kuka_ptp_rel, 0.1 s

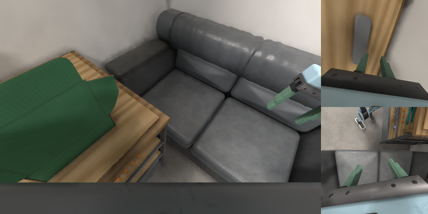R joints 115 80 -79 120 107 -89 65, 396 -346 968, -4 27 -96, 42 88 23, 76. L joints 116 85 -88 78 73 -73 -44, 477 715 934, 26 32 -91, 58 70 41, 35. Torso joints 394. Base. Head 0 55. Camera 190 0 1287, 57 0 -82, 0 -100 0

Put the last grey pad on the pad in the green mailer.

R: PTP_REL {A1 0.30, A2 0.03, A3 0.21, A4 -0.01, A5 0.20, A6 -0.27, A7 0.05}
L: PTP_REL {A1 2.06, A2 -3.03, A3 -2.46, A4 -6.43, A5 5.77, A6 -5.33, A7 -4.25}
L: GRIP(67.3)
SET_torso({t1 -1.9})
